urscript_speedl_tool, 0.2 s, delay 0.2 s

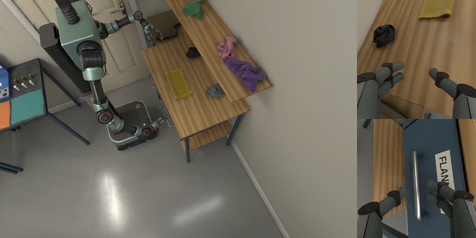R -213 1444 699, 51 53 68, 55 -80 21, 34, tips 0 -26 146, 12 25 146, -12 25 147. L -247 1227 1332, 56 74 -37, -79 33 -51, 44, tips 0 31 145, 12 -30 147, -12 -30 146. Base. Camera 2148, -6 90 44, 100 6 0

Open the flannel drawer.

speedl(in_tool([0.000, 0.000, 0.041, 0.00, 0.00, 0.00]), a=5) # right
rq_move(220) # right
set_thumb([0.000, 0.035, -0.015]) # right
set_index([0.000, -0.023, -0.010]) # right
set_middle([0.000, -0.020, -0.010]) # right
speedl(in_tool([0.000, 0.000, 0.000, 0.00, 0.00, 0.00]), a=5) # left
rq_move(165) # left
set_thumb([0.000, 0.000, 0.000]) # left
set_index([0.000, 0.000, 0.000]) # left
set_middle([0.000, 0.000, 0.000]) # left
set_base([0.000, 0.000, 0.00])
